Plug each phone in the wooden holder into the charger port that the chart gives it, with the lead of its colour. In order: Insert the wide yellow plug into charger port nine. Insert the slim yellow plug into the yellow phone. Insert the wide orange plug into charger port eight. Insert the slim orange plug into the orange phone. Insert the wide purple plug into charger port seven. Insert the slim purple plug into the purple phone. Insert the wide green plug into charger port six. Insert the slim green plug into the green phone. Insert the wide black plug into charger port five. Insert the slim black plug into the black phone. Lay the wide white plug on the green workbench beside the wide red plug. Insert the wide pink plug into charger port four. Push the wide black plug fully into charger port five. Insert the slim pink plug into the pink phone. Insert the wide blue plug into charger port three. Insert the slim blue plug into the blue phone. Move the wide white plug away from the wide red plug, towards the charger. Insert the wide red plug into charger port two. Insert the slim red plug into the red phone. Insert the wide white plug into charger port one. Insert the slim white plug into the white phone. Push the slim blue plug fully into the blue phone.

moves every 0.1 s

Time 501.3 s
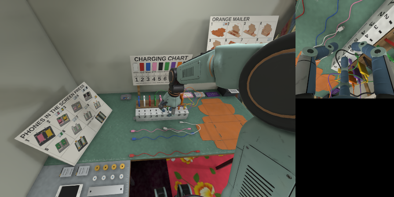C545 R532629349494600502479497598032t500476647i521512647m479512646e547517276

R512556488500500503500
R511556496501500503500
R509552501501500502500
R508544503
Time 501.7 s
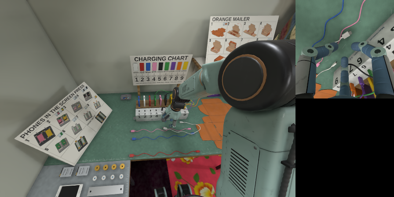C545 R537653347491600502479496598032t500476647i521512647m479512646e548524287

R506535504
R504524503
R503515502
hold
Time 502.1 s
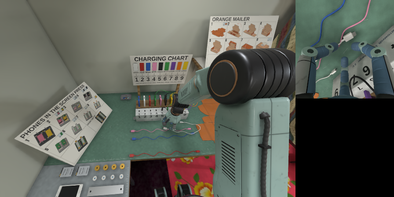C545 R539662348491600503479495598032t500476647i521512647m479512646e548530295

hold
hold
Rt500504501i503502500m503499501
hold
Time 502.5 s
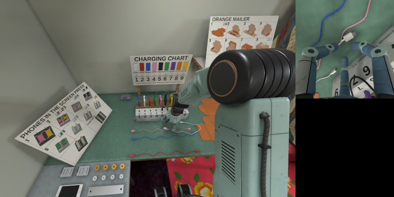C545 R538662348491600503479495598031t500478647i522513647m480512647e548530296

Rt500505500i504502499
Rt500506499i504502500m504498500
Ri504502500m504498500
Ri505503500m504497499
